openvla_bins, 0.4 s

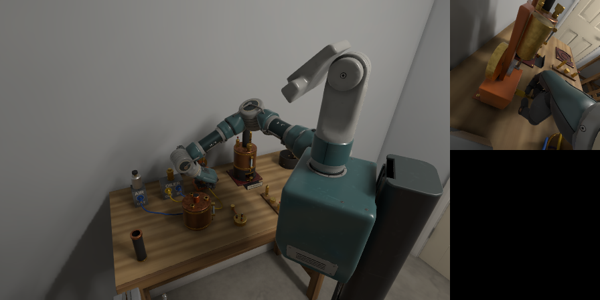R -80 162 1070, -7 77 63, 93 -18 32, 2, tips 17 36 106, 18 61 107, 7 44 68, -10 41 60, -21 40 55. Base. Camera 701, 0 -87 -49

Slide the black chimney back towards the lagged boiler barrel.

128 124 125 128 128 128 81 127 121 128 128 134 128 128 127 131 128 128 129 128 128 129 128 128 128
